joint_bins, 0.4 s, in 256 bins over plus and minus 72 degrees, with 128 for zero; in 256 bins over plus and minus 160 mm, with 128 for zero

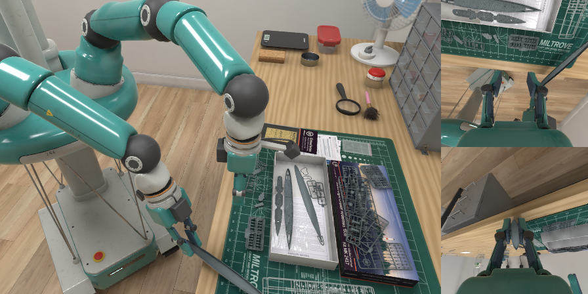R joints -27 76 56 -37 35 33, 666 116 798, 42 14 -90, -31 95 0, 14. L joints 2 61 42 -20 77 -127, 657 248 886, 0 0 -100, 77 -64 0, 50. Torso joints 515. Camera 978 -24 1402, -60 41 -69, 57 82 0

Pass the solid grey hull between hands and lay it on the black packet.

125 117 145 139 119 102 21 128 128 128 128 128 128 133 128
